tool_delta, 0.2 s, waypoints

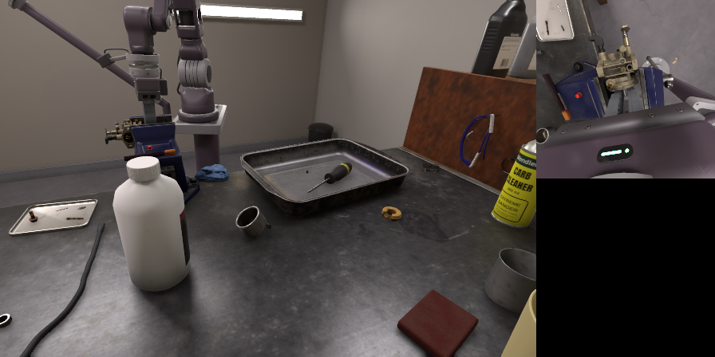R -282 255 706, -2 100 -4, -42 3 91, 11. Camera 1256, 2 46 89, 100 -3 0

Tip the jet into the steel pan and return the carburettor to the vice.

R496500498500500500489
